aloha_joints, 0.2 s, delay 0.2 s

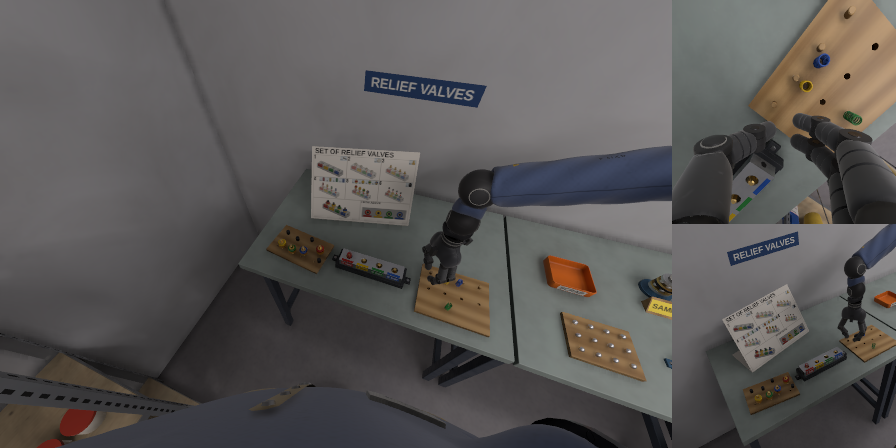R joints 96 47 -124 122 -62 -13 -42, 583 -269 74, 1 0 -100, -92 -38 -1, 19, tips 0 -22 177, 15 20 178, -15 20 178. Torso joints 860. Base. Camera 133 1 821, 64 8 -77, 12 -99 -1
[1.669, 0.829, -2.160, 2.130, -1.087, -0.218, -0.730, 0.13, 0.000, -0.022, 0.177, 0.015, 0.020, 0.178, -0.015, 0.020, 0.178, 0.860, 0.000, 0.000, 0.000]

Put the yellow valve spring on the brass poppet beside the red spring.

[1.667, 0.922, -2.182, 2.122, -1.082, -0.231, -0.883, 0.13, 0.000, -0.022, 0.177, 0.015, 0.021, 0.178, -0.015, 0.020, 0.178, 0.865, 0.000, 0.000, 0.000]
